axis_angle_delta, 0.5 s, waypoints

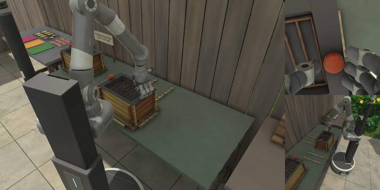R 427 -130 237, 0 0 -100, -52 -86 0, 38, tips 0 -32 176, 30 29 178, 0 30 178, -30 29 178. Base. Camera -545 -602 1016, 72 35 -59, 41 -91 -4

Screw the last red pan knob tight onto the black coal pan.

position: -0.3 -1.1 0.0; rotation: 0.00 0.00 1.00 59.1; gripper: 3.9; thumb: 0.0 0.0 0.0; index: 0.0 0.0 0.0; middle: 0.0 0.0 0.0; ring: 0.0 0.0 -0.1
base: 0.0 0.0 0.0
